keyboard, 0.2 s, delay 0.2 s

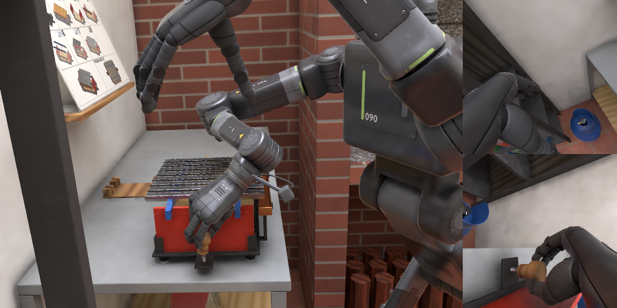R -80 460 838, -35 89 30, -67 -2 -75, 25, tips 15 26 124, 23 66 126, 6 66 125, -10 43 56, -22 41 51. L -44 95 535, 2 98 20, 100 -3 4, 96, tips 15 12 123, 21 -106 124, 4 -106 125, -13 -107 122, -28 -104 102. Base. Camera 1364, -1 31 95, 100 5 0

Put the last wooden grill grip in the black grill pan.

R> f1 w1 x15
